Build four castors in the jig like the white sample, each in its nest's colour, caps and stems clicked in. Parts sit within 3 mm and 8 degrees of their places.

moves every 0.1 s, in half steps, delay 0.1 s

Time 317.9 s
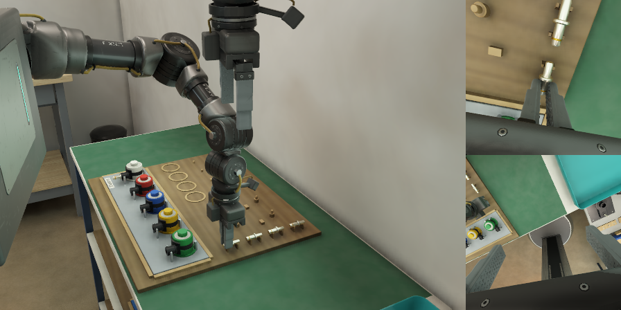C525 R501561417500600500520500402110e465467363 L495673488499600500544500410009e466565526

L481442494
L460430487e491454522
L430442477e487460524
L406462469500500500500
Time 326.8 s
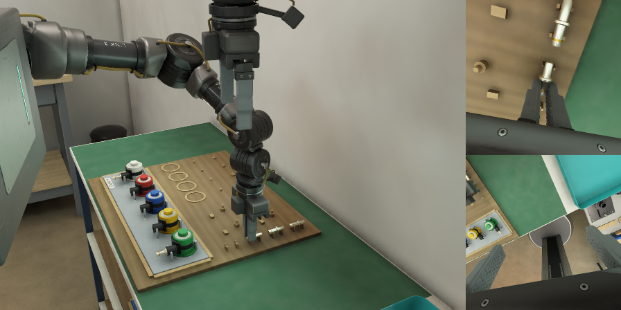C525 R501561417500600500520500402110e465467363 L510673496500600500544500410009e469565521

L469450500
L434450502
L403460503
L387476503
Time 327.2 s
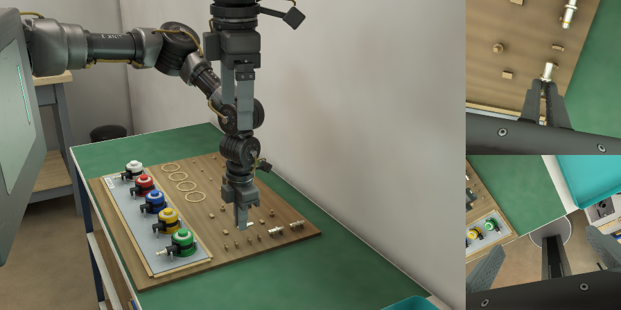C525 R501561417500600500520500402110e465467363 L502664496501600500544500410009e466559527

L379484504
L381486503e446490554
L378488503e446494549
L380486502e448496544
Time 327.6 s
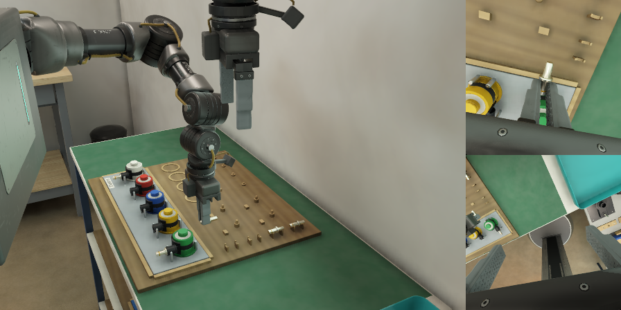C525 R501561417500600500520500402110e465467363 L479661497501600500544500410009e455557539

L378486503e448500539
L379486504e447502538
L381488503e449506532
L387490503
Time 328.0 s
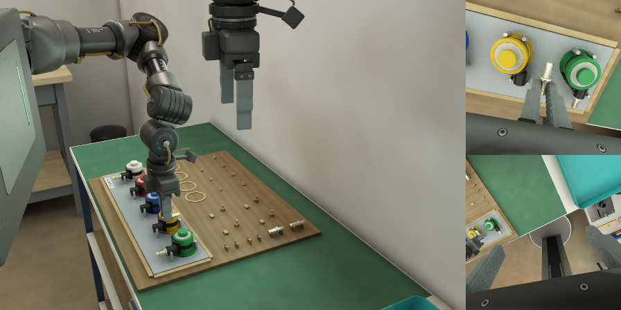C525 R501561417500600500520500402110e465467363 L455658497501600500544500410009e445556548

L411504502e452528524
L438522502e455542518
L468542503
L490554503500502500500
